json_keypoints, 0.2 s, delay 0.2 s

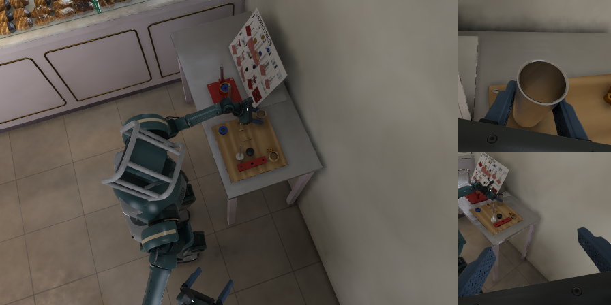R 176 -397 545, 69 60 -40, 72 -55 43, 110. L 588 321 61, 79 -22 -58, -28 -96 0, 46. Base. Camera 193 -478 1819, 10 35 -93, 97 -26 1
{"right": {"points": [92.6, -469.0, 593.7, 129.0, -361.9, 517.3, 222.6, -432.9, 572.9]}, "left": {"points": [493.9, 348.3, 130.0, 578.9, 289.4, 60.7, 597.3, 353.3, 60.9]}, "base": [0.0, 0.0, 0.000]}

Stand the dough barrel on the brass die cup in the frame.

{"right": {"points": [92.5, -469.1, 593.5, 129.0, -362.0, 517.1, 222.6, -433.1, 572.8]}, "left": {"points": [493.1, 347.2, 155.4, 580.1, 294.1, 85.9, 595.1, 348.8, 86.1]}, "base": [-0.1, 0.2, 0.000]}
